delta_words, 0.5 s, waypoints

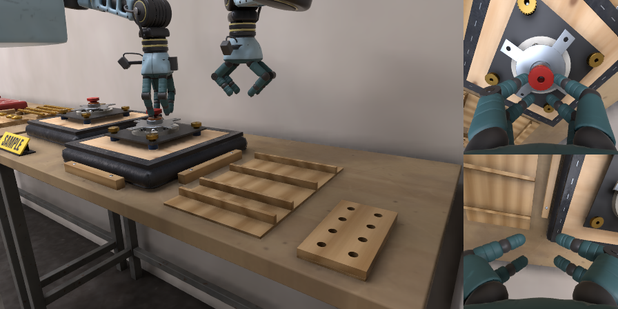R 25 106 788, 0 100 1, -90 0 45, 38, tips 19 -27 112, 19 27 111, -19 27 111, -19 -27 111. L -178 132 818, 0 100 0, 6 0 100, 33, tips 19 25 131, 19 -24 131, -19 -17 129, -19 17 129. Base. Camera 255, -1 30 95, 100 3 0

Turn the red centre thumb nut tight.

R right 0t500500500i500501500m500500500r500500500 L left 13 near 17 cw 71 close 17t500476492i500533486m500523489r500478489
